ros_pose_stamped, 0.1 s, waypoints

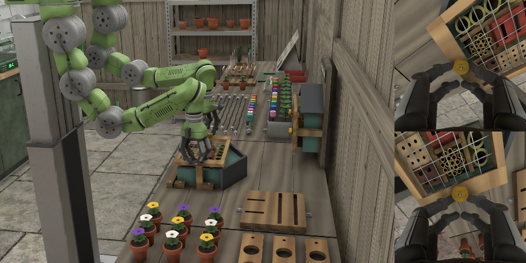R 487 -145 124, 0 -1 -100, 94 -33 0, 20, tips 17 -17 145, 18 19 145, -18 8 141, -18 -9 142. L 478 130 127, 0 0 -100, -54 -84 0, 28, tips 19 22 147, 18 -21 146, -18 -8 142, -18 10 142. Base. Camera 787 -1545 771, -19 92 -35, 98 19 -3
right_pose: {position: {x: 0.4872, y: -0.1446, z: 0.1241}, orientation: {x: 0.815, y: 0.580, z: -0.003, w: 0.003}}
right_gripper: {position: 0.0200}
right_thumb: {thumb_x: 0.0170, thumb_y: -0.0175, thumb_z: 0.1455}
right_index: {index_x: 0.0184, index_y: 0.0185, index_z: 0.1453}
right_middle: {middle_x: -0.0184, middle_y: 0.0079, middle_z: 0.1415}
right_ring: {ring_x: -0.0184, ring_y: -0.0091, ring_z: 0.1418}
left_pose: {position: {x: 0.4784, y: 0.1301, z: 0.1270}, orientation: {x: 0.959, y: -0.282, z: 0.001, w: 0.001}}
left_gripper: {position: 0.0277}
left_thumb: {thumb_x: 0.0186, thumb_y: 0.0223, thumb_z: 0.1469}
left_index: {index_x: 0.0184, index_y: -0.0214, index_z: 0.1463}
left_middle: {middle_x: -0.0184, middle_y: -0.0079, middle_z: 0.1415}
left_ring: {ring_x: -0.0184, ring_y: 0.0096, ring_z: 0.1417}
base: {forward: 0.0000, left: 0.0000, turn_left: 0.000}

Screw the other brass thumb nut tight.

right_pose: {position: {x: 0.4877, y: -0.1419, z: 0.1244}, orientation: {x: 0.812, y: 0.583, z: 0.002, w: -0.001}}
right_gripper: {position: 0.0492}
right_thumb: {thumb_x: 0.0184, thumb_y: -0.0321, thumb_z: 0.1462}
right_index: {index_x: 0.0184, index_y: 0.0337, index_z: 0.1461}
right_middle: {middle_x: -0.0184, middle_y: 0.0273, middle_z: 0.1458}
right_ring: {ring_x: -0.0184, ring_y: -0.0275, ring_z: 0.1457}
left_pose: {position: {x: 0.4787, y: 0.1306, z: 0.1267}, orientation: {x: 0.961, y: -0.278, z: 0.000, w: 0.000}}
left_gripper: {position: 0.0459}
left_thumb: {thumb_x: 0.0186, thumb_y: 0.0324, thumb_z: 0.1459}
left_index: {index_x: 0.0184, index_y: -0.0305, index_z: 0.1463}
left_middle: {middle_x: -0.0184, middle_y: -0.0274, middle_z: 0.1457}
left_ring: {ring_x: -0.0184, ring_y: 0.0280, ring_z: 0.1459}
base: {forward: 0.0002, left: 0.0001, turn_left: -0.001}
